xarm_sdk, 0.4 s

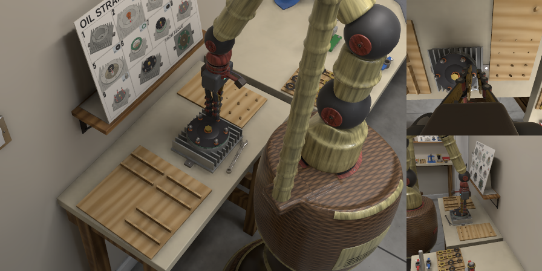R 367 158 95, -1 0 -100, 47 -88 -1, 13. Camera -601 755 1329, 56 -32 -77, -47 -88 3
arm.set_servo_cartesian([367.5, 157.8, 94.6, -179.5, 0.3, 27.8])
arm.set_gripper_position(84)

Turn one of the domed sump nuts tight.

arm.set_servo_cartesian([340.0, 148.4, 92.8, -179.9, -0.4, 27.6])
